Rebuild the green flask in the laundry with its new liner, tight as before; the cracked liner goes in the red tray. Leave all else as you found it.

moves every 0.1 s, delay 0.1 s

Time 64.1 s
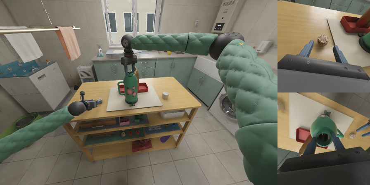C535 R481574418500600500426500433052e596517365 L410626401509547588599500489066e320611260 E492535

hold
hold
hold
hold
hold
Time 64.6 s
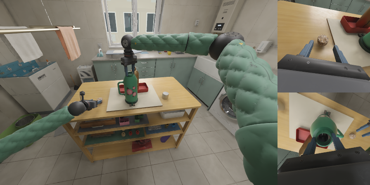C535 R481574418500600500426500433052e596517365 L410626401509547588599500489066e320611260 E492535

hold
R500500499 L502502506
R501502499 L502505513
R501504499 L503509522
R502503499500503501500 L503512527
R501503499500522500500 L503511526500499500500
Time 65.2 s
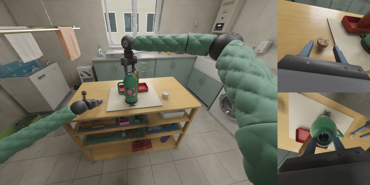C535 R481575418500600500426500433052e596517365 L410628406509547588599500489066e322613264 E492535

R501503499500543500500e494496500 L502508520
R501503498500553500500 L502505512
R501503498500555500500 L502502506500500500460
R501503498500555500500e491492500 L501500503500500500460
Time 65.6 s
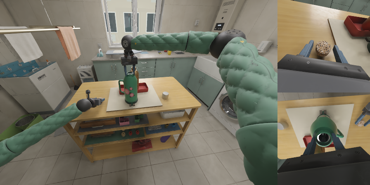C535 R481575419500600500402500478052e596514364 L411633416509547588600500490066e326617270 E492535

R501503498500556500500 L501499501500500501460
R501503498500555500500 L501498499500500501490
R501503498500556500500e490490499 L501498499500500500490
R501502498500554500500 L501498499500500500490
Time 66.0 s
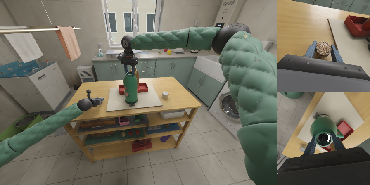C535 R481575419499600500417500556052e595509363 L411633417509547588600500490046e327617271 E492535

R501502498500556499500
R501502498500555499500e487489499
R501502498499555500500 L501497499
R501502498499555500500e486487498 L500491499
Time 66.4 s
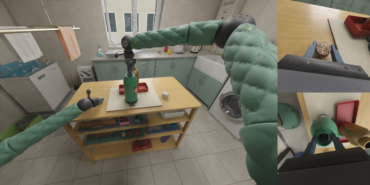C535 R481575419500600500482500598052e593502360 L411633416509547588600500490046e326617271 E492535

R501502498499555500500 L501483499
R501502498499556500500 L502471498500501500500
R501502498499555500500e484488498 L504462497500503500500
R501501498499555500500 L509455494500506500500
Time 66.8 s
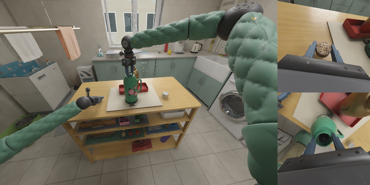C535 R481575419499600501559500581052e590494358 L411627416509547588599500490046e325614272 E492535

R501501498499556500500 L513451491500509500500
R501501498499555500500e481486497 L515450489500510500500e493477508
R501501498499555500500 L515450489500511500500e495479508
R501501498499556500500 L516449489500512500500e495477509
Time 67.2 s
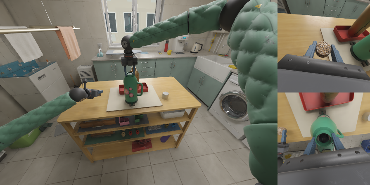C535 R481576419500600501599500515052e586486354 L415607413519547586598500479046e321604274 E492535

R501501498499556500500 L516449489500512500500
R501501498499555500500e476485494 L516450488500511500500
R501500498500555500500 L517450488500511500500
R501500498500555500500 L515454489500511500500
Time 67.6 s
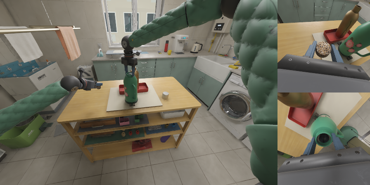C535 R481576419500600500578500438052e579476349 L422587409533547582593500463046e319593277 E492535

R501500498500555500500 L513459490500510500500
R501500498500556499500 L511468492500507500500
R501500498499550499500e466486492 L508479494500505500500
R501500499499532499500 L504489497
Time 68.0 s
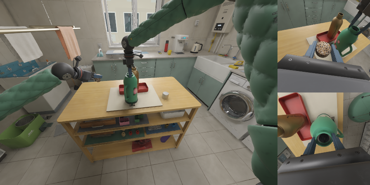C535 R481576419499600500509501400052e570467343 L427570405543547577587500451046e318585280 E492535

L502495498
R502500498
hold
R502500498499500500513
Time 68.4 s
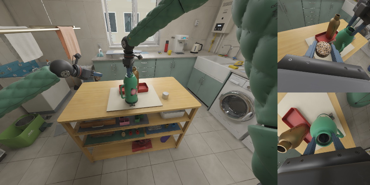C535 R481576419500600500480500402052e565463340 L428568404545547576586500449046e318584281 E492535

L501498499
R501500498
hold
R502499499500496500500e500513511
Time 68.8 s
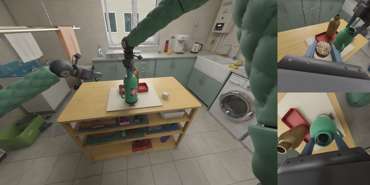C535 R481576418500600500480500402065e565463340 L428568404545547576586500449046e318584280 E492535

R501499498500477500500e526535527
R501499498500457500500e550562543
R504499501500449500500e548569543
R504499502500447500500e528553530
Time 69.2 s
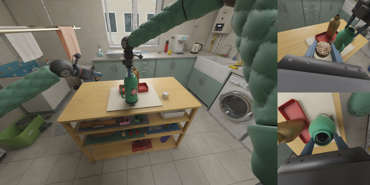C535 R481576418500600500512500401065e578475349 L428567404545547576586500449046e319584281 E492535

R501498499500445501500e513537520
R498498496500446500500
R499498497500447500500
R501499499500445500500
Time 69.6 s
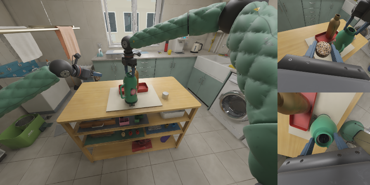C535 R480576418500600500578500438065e587490355 L427568404545547576586500449046e317584279 E492535

R503500500500446501500e503525512
R503500500500446501500
R502498499500446500500
R501499498500445500500e497522511
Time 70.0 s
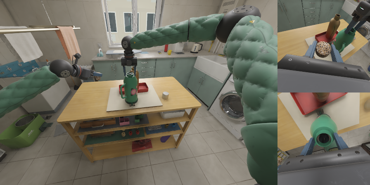C535 R481576418500600500599500512065e592498359 L428568404545547576586500449046e318584280 E492535

R500498498500445500500
R501499499500447501500
R501499499500447501500e498520509
R502499499500447500500
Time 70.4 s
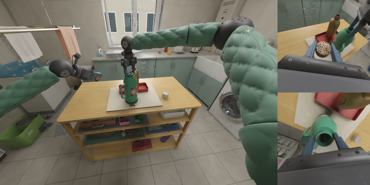C535 R481576418500600500560500580065e594506362 L428567404545547576586500449046e318584280 E492535

R501498499500446500500
R501499499500447500500e496519508
R501499499500447500500
R501499499500450500500
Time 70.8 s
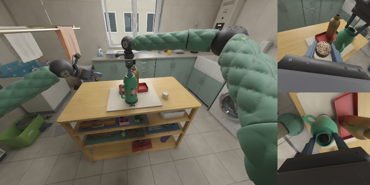C535 R481576418500600500485500599065e595512364 L428568404545547576586500449046e318584280 E492535

R501499499500468501500e495511505
hold
R502498498500498500500
R502498498500500500460
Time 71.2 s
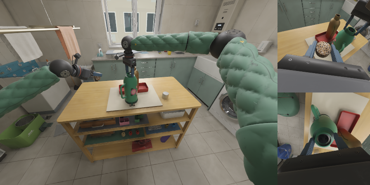C535 R481576418500600500441500581065e596514364 L428568404545547576586500449046e318584280 E492535

R501498499500500500460
R501499499500500500460
R501499499500500500460
R502499499500502500490
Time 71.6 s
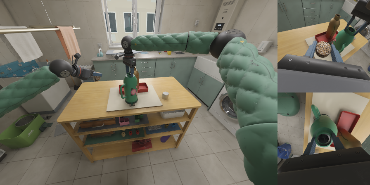C535 R481576418500600500441500580052e596514364 L428567404545547576586500449046e318584280 E492535

R502501499500509500490
R502502499500518500490
R501502499500533500500
R501502499500547500500e491494501
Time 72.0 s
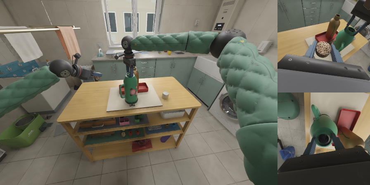C535 R481576418500600500452500588051e596514364 L428567404545547576586500449046e318584280 E492535

R501502499500554500500
R502502498500555500500
R502502498500555500500e490491499
R502502498500554499500
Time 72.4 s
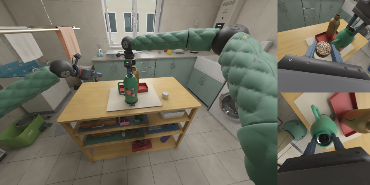C535 R481577419499600500523500597051e595510363 L428568404545547576586500449046e318584280 E492535

R501502498500555499500
R501502498500554499500e487489499
R501502498499554500500
R501502498499555500500
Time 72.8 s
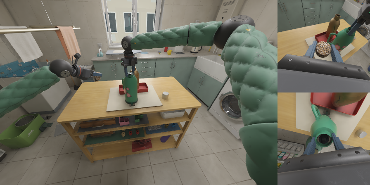C535 R481576419500600500585500553051e593503361 L428567404545547576586500449046e318584280 E492535

R501501497499554500500e485487498
R501501497499555500500
R500501497499555500500
R501501497499556500500
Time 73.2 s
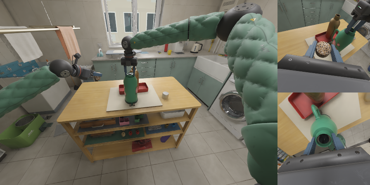C535 R481576419500600501597500477051e590495358 L427567404545547576586500449046e318584280 E492535

R501501498499555500500e483487497
R500501498499555500500
R500501498499554500500
R500501498500554500500
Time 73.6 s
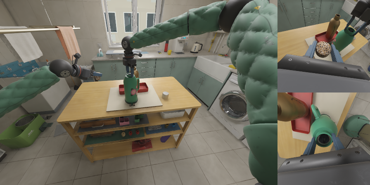C535 R481576419500600500552500414051e586487354 L427567404545547576586500449046e318584280 E492535

R500500498500547500500e479487497
R501500498499536500500
R501500499499523500500
hold
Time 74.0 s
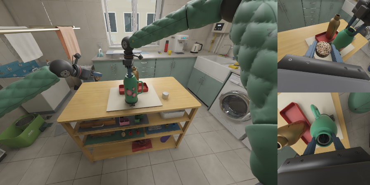C535 R481577418500600500491500400052e582480351 L427568404545547576586500449046e318584280 E492535

R502500499500508500500
hold
hold
R501500499500505500528
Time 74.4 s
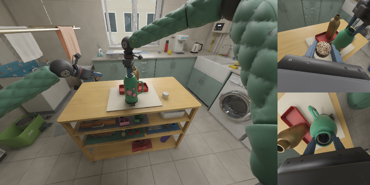C535 R481577418500600500485500401052e581479351 L428568404545547576586500449046e318584280 E492535

hold
hold
hold
hold
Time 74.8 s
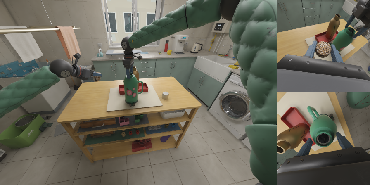C535 R481577418500600500482500402080e581479351 L428568404545547576586500449046e318584280 E492535

hold
R502497498
R502490499
R503482499 L502498499
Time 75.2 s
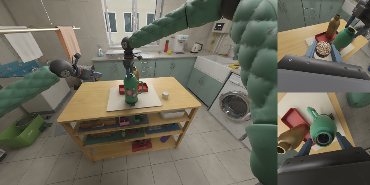C535 R481577418500600500481500402080e581479350 L428568404545547576586500449046e318584280 E492535

R511477496502495498500 L508496501
R521479493504490496500 L516493503
R529488491506487494500 L528488507500501500500
R534499490507485493500 L537485510500502500500
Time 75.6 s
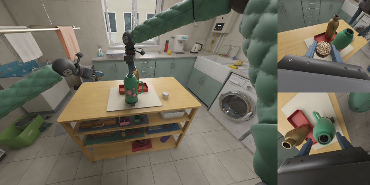C535 R487569417504600504490505401080e585475347 L432566405545547576586500449046e320584284 E492535

R535506491508484493500 L544484513500502500500
R534508491508483493500e521504497 L548485514500502500500
R533509492507484493500e528518504 L550488514
R532510494507484493500e533528509 L549491514501502500500
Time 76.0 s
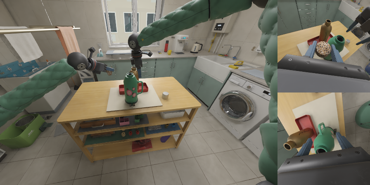C535 R500572413511598517515516402080e594472341 L450560411548547574584500446046e330585301 E492535

R531513496507484492500e532529508 L551496515
R530514498507484492500e531532509 L550500514500502500500
R527515499508484493500e533538510 L546503512500502500500
R527518501508484493500e530534507 L542503510
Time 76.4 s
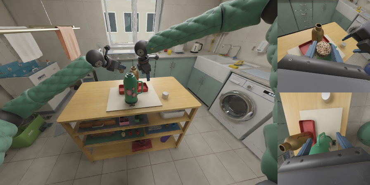C535 R513577412516594531539522411080e609482342 L470560418550547573583500444046e344586317 E492535

R527520502508484493500e526530504 L532503508501501500500
R526521504507484493500e525533505 L522501505
R524521504507484493500e523530503 L509499502
R522522505508484492500e523533503 L502499500
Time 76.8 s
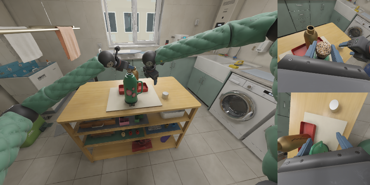C535 R524587414516588545562526426080e623495342 L483561421551547572582500443046e354587326 E492535

R522522505508484492500e525537502
R523523505508484493500e528542500
R522521505507484493500e527540497
R523522505507484493500e525535494
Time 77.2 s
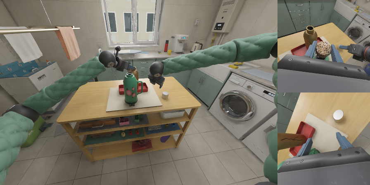C535 R534597416513580558580526446080e636509341 L483561422551547572582500443046e354587327 E492535

R522521505508484493500e526537492
R522521504508484493500e525536490
R522522504508484493500
R521522504508484493500e523530486
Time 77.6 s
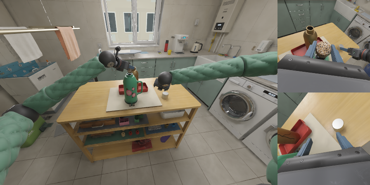C535 R543607419506573569593521470080e648523335 L483561422551547572582500443046e354587327 E492535

R521522504507484493500e524535484
R522523504507484493500e524538482
R522521504508484493500e523536480
R521521504508484493500e520534480
